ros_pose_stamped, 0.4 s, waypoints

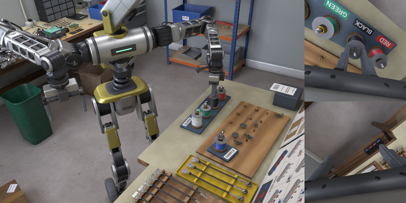R 352 -305 291, 0 0 -100, 0 100 0, 110. L 252 401 102, 0 0 -100, -76 65 0, 27. Base. Camera 1229 -304 868, -77 29 -56, 39 92 -7
right_pose: {position: {x: 0.3522, y: -0.3051, z: 0.2911}, orientation: {x: 0.000, y: 1.000, z: 0.000, w: 0.000}}
right_gripper: {position: 0.1100}
left_pose: {position: {x: 0.2519, y: 0.4008, z: 0.1016}, orientation: {x: -0.421, y: 0.907, z: 0.002, w: 0.002}}
left_gripper: {position: 0.0268}
base: {forward: 0.0000, left: 0.0000, turn_left: 0.000}

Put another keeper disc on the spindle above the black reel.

right_pose: {position: {x: 0.3522, y: -0.3050, z: 0.2911}, orientation: {x: 0.000, y: 1.000, z: 0.000, w: 0.000}}
left_pose: {position: {x: 0.2519, y: 0.4008, z: 0.1006}, orientation: {x: -0.421, y: 0.907, z: 0.002, w: 0.001}}
left_gripper: {position: 0.0482}
